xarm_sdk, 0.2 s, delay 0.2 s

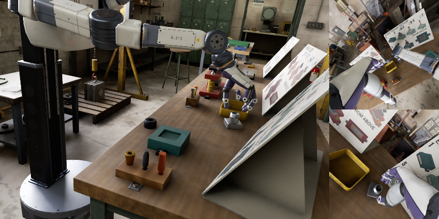R 806 -108 926, 0 1 -100, 98 19 0, 42, tips 15 18 124, 24 75 126, 6 75 126, -10 40 66, -21 39 60. L 518 -59 1268, 0 0 -100, -100 0 0, 96, tips 15 12 123, 21 -106 124, 4 -106 125, -13 -107 122, -28 -104 102. Camera 832 -931 1192, -29 89 -36, 93 35 10
right.set_servo_cartesian([805.8, -107.7, 926.4, 179.9, -0.3, 100.8])
right.set_gripper_position(372)
right.move_thumb(14.5, 18.2, 124.4)
right.move_index(23.9, 75.2, 125.6)
right.move_middle(5.9, 75.2, 125.6)
right.move_ring(-9.8, 40.2, 66.0)
right.move_little(-21.3, 39.0, 59.7)
left.set_servo_cartesian([517.7, -58.6, 1268.5, 180.0, 0.0, -90.0])
left.set_gripper_position(850)
left.move_thumb(15.1, 12.0, 123.1)
left.move_index(21.1, -105.7, 124.2)
left.move_middle(4.0, -106.2, 125.3)
left.move_ring(-12.5, -106.9, 121.6)
left.move_little(-28.1, -104.4, 102.2)

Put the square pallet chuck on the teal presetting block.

right.set_servo_cartesian([807.4, -105.8, 918.1, 179.7, -0.1, 100.2])
right.set_gripper_position(374)
right.move_thumb(14.6, 18.0, 124.4)
right.move_index(24.0, 74.8, 125.9)
right.move_middle(5.9, 75.4, 125.7)
right.move_little(-21.1, 39.0, 59.9)
left.set_servo_cartesian([517.5, -58.8, 1268.5, 180.0, 0.0, -90.0])
